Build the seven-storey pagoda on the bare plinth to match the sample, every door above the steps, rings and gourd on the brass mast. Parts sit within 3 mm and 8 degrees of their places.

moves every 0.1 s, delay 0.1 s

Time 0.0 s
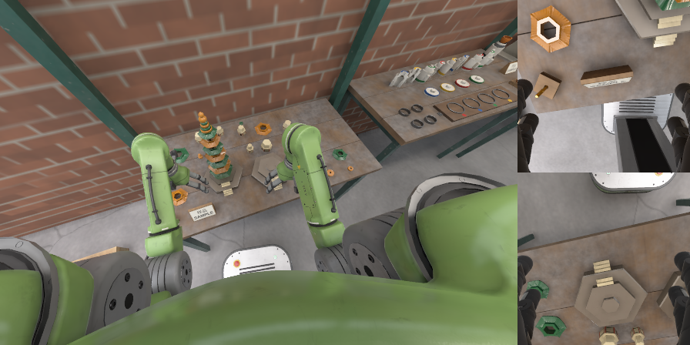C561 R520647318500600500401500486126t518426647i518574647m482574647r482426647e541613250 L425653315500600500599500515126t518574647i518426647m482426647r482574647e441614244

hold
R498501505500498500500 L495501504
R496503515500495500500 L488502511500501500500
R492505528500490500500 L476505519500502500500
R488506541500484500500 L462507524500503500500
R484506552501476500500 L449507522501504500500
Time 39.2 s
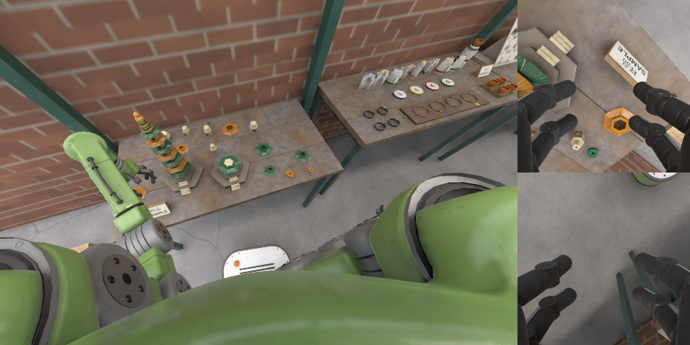C561 R613659284500600500411500546057t518463646i518536647m482536646r482464647e546619254 L376655320501600500453501412052t519534646i518466647m482466646r482534647e422616263

L472490499500494501500
L486494499500497501500
Le501492498
Le503495498
hold
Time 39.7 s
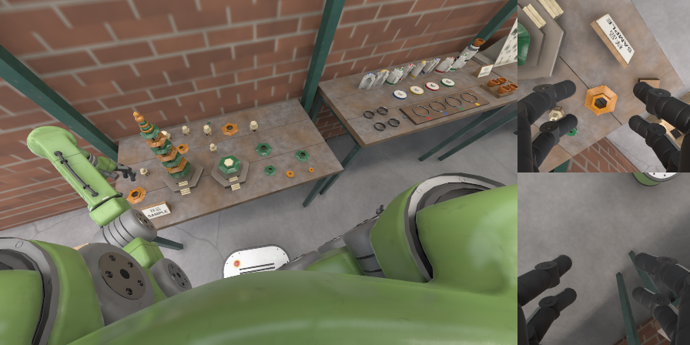C561 R613659284500600500411500546057t518463646i518536647m482536646r482464647e546619254 L363650319501600500463500407052t519534646i518466647m482466646r482534647e414610267

hold
L500501500 B501501500
B505504502
B513510504
B521516507
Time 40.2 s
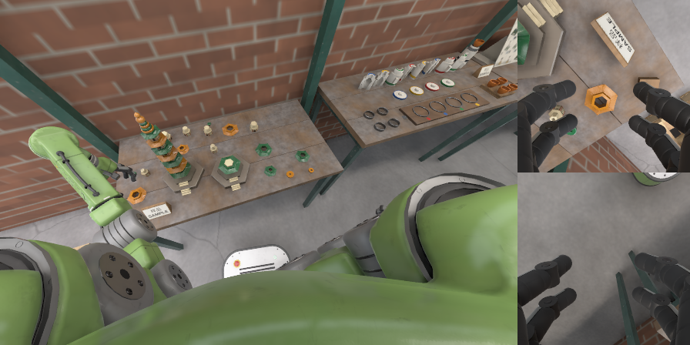C561 R613660284500600500411500546057t518463646i518536647m482536646r482464647e545619254 L363651319500600500463500407052t519534646i518466647m482466646r482534647e414610267

L497503502500500500500 B528522509
B535527511
B541532513
B546536515
B550539516
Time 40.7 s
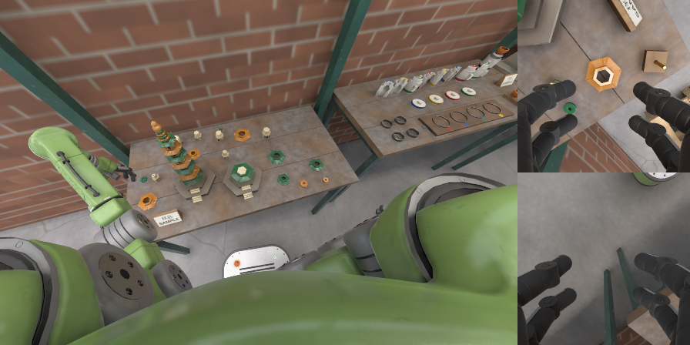C561 R613660284500600500411500546057t518463646i518536647m482536646r482464647e546619254 L363651319500600500463500407052t519534646i518466647m482466646r482534647e414610267

B552541517
B553543518
B554543518
B553542517
B551540517
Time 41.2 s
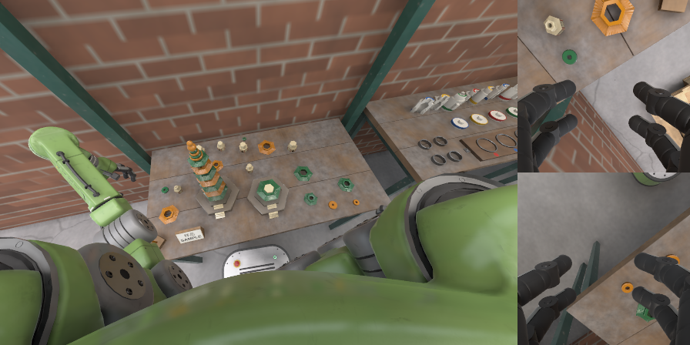C561 R613660284500600500411500546057t518463646i518536647m482536646r482464647e546619254 L363651319500600500463500407052t519534646i518466647m482466646r482534647e415610266

B547538516
B543534514
B537530512
B531524510
B524519508
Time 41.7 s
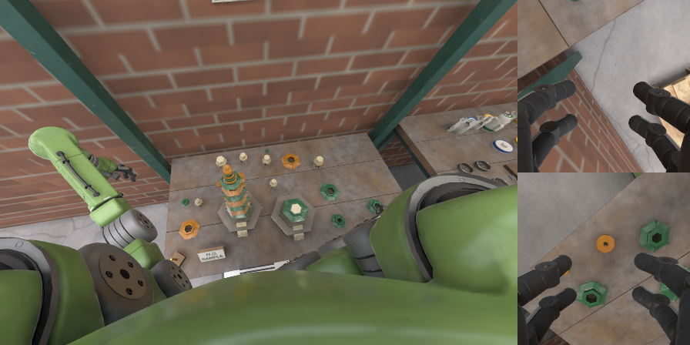C561 R614660284500600500411500546057t518463646i518536647m482536646r482464647e547619253 L363651319500600500463500407052t519534646i518466647m482466646r482534647e415610266

B517513506
B509507503
hold
hold
hold
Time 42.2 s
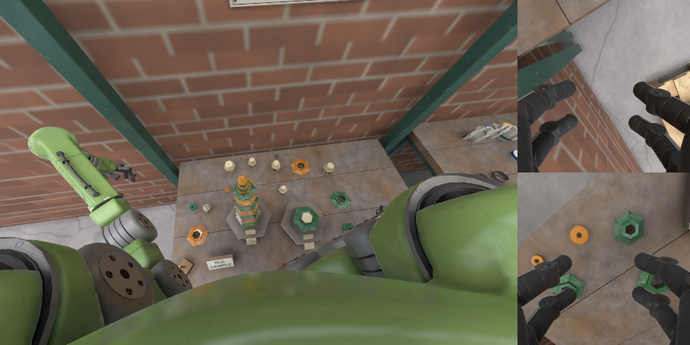C561 R614660284500600500411500546057t518463646i518536647m482536646r482464647e547619253 L363651319500600500463500407052t519534646i518466647m482466646r482534647e415610266

hold
hold
L508504505500502500500
L520508510501506501500
L533512516501511503500
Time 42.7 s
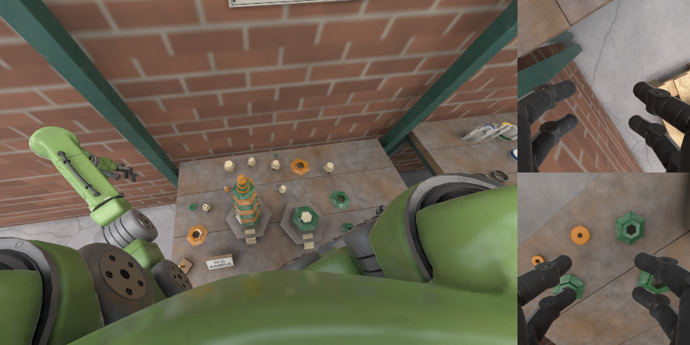C561 R613660284500600500411500546057t518463646i518536647m482536646r482464647e546619254 L364652320500600500462500407052t519534646i518466647m482466646r482534647e416611266

L544517521502515504500
L551520526503521504500
L555522529504525505500
L556523529505528505500
L557523529506529505500
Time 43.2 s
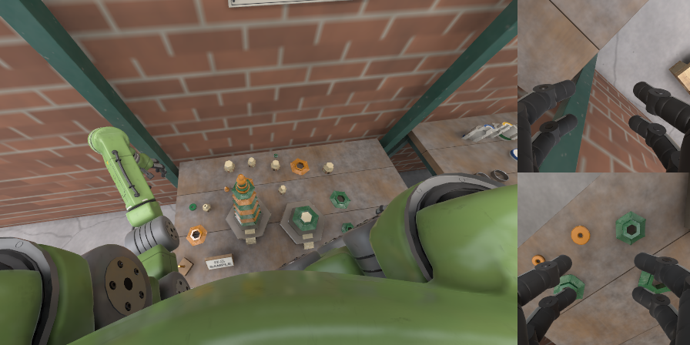C561 R613660284500600500411500546057t518463646i518536647m482536646r482464647e546619254 L387660332493600506435500424052t519534646i518466647m482466646r482534647e428620265

L556522529507530504500
L556522529508530503500
L556523529509528502500
L556523529509525502500
L555522529509523501500
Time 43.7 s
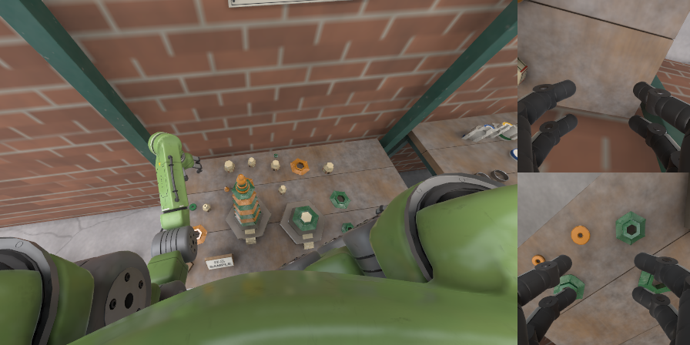C561 R613660284500600500411500546057t518463646i518536647m482536646r482464647e546619254 L418673349493597522405500469052t519534646i518466647m482466646r482534647e438629262

L555522529508521500500
L552521528507516500500
L548519526506512499500
L538515520504509499500
L525510514503505499500
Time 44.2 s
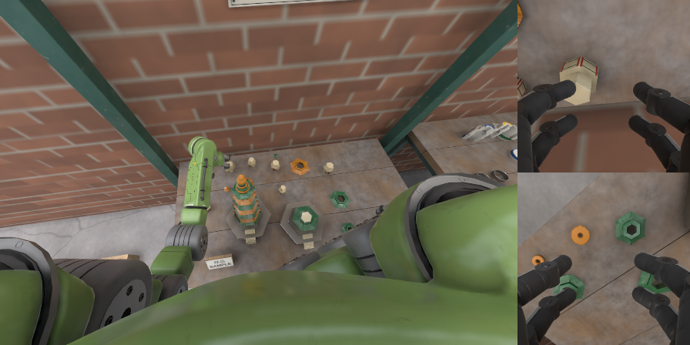C561 R613660284500600500411500546057t518463646i518536647m482536646r482464647e546619254 L447684364501594535400500503052t519534646i518466647m482466646r482534647e444632266

L513505507502502499500
hold
hold
hold
L499500500
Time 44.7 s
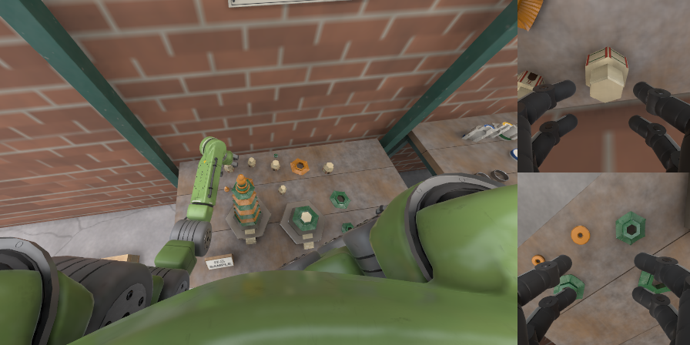C561 R613660284500600500411500546057t518463646i518536647m482536646r482464647e546619254 L454687368503593537400500508052t519534646i518466647m482466646r482534647e446632268

hold
L499500500
L499500500
L499500500
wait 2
L500503508500502500500
L500506516500504500500
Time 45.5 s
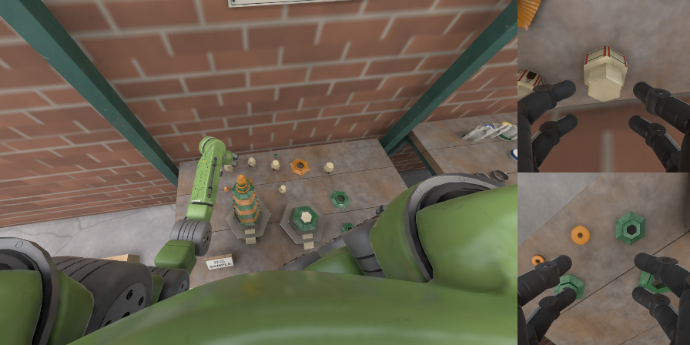C561 R613660284500600500411500546057t518463646i518536647m482536646r482464647e546619254 L454687369503593537400500508052t519534646i518466647m482466646r482534647e445632269

L500511515500504500500
L500516510t500498501i500503500m500503501r500497500
L500517504501501500500t500492501i500509500m500508501r500491500
L500515500t500489500i500506500m500510500r500495500
L500509499t500494500i500506500m500506500r500495500
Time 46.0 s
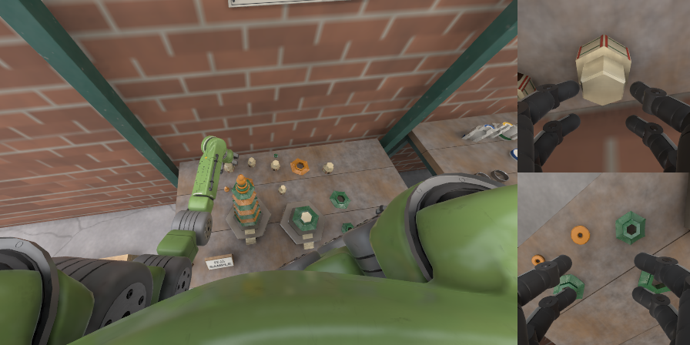C561 R613660284500600500411500546057t518463646i518536647m482536646r482464647e546619254 L454694375505593537401500513042t519529647i518471647m482471647r482529647e445631275

Lt500499499i500503499m500503499r500498499
Lt500496498i500510497m500508497r500490497
L500500499t500489496i500518494m500516494r500483494
Lt500485495i500522492m500519493r500480493
Lm500513496r500487496
